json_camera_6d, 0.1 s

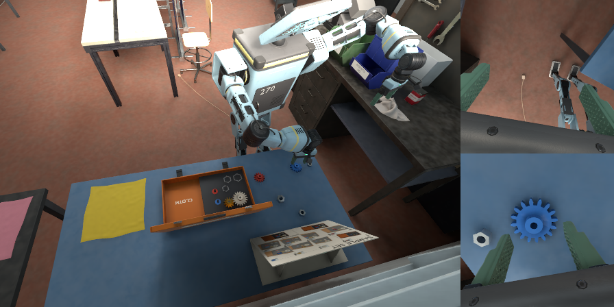R 392 47 1186, -6 59 81, -99 8 -13, 62. L 772 -276 1061, -5 58 81, -88 36 -31, 110. Base. Camera 1041, 5 -58 -81
{"right": {"position": [0.392, 0.047, 1.186], "rotation": [0.137, 0.806, -0.576, -0.989, 0.077, -0.127], "gripper": 0.062}, "left": {"position": [0.772, -0.276, 1.061], "rotation": [0.478, 0.729, -0.490, -0.877, 0.364, -0.314], "gripper": 0.110}, "base": [0.000, 0.000, 0.000]}

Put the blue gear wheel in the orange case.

{"right": {"position": [0.393, 0.051, 1.192], "rotation": [0.137, 0.806, -0.576, -0.989, 0.077, -0.127], "gripper": 0.062}, "left": {"position": [0.772, -0.276, 1.061], "rotation": [0.478, 0.729, -0.490, -0.877, 0.364, -0.315], "gripper": 0.110}, "base": [0.000, 0.000, 0.000]}
